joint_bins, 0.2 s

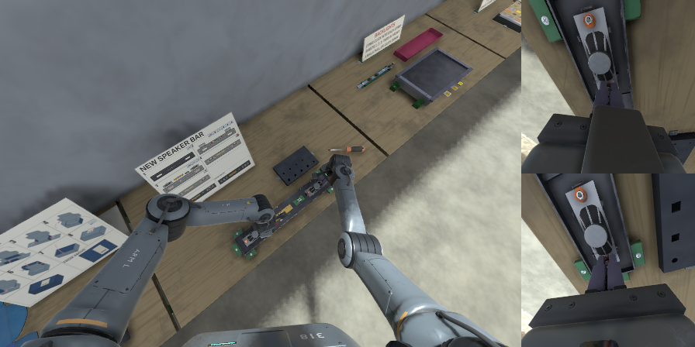R joints 22 4 11 52 2 -74 52, 523 -353 38, 0 -1 -100, 91 41 0, 8. L joints 54 1 -114 72 -56 -27 -100, 311 -25 37, 0 0 -100, 99 16 0, 8. Torso joints 636. Base. Head -4 68. Camera 217 -4 944, 38 -3 -93, -7 -100 0

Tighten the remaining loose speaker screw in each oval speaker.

129 125 131 127 141 128 141 61 131 126 123 129 130 132 111 61 128 128 128 128 128 128
